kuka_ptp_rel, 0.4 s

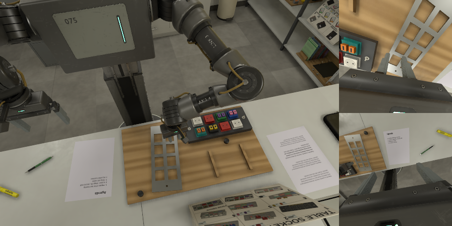R joints 123 33 -102 140 -72 23 -162, 367 -202 428, 0 0 -100, 0 -100 0, 110. L joints 74 28 -116 120 -67 -29 6, 349 199 105, 0 0 -100, 11 -99 0, 32. Torso joints 849. Base. Camera 745 130 935, -54 7 -84, 20 98 -4

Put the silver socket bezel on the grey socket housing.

R: PTP_REL {A1 0.02, A2 -0.17, A3 0.04, A4 -0.04, A5 0.02, A6 0.04, A7 0.13}
L: PTP_REL {A1 -3.57, A2 -7.93, A3 0.23, A4 -10.31, A5 1.86, A6 0.67, A7 -13.17}
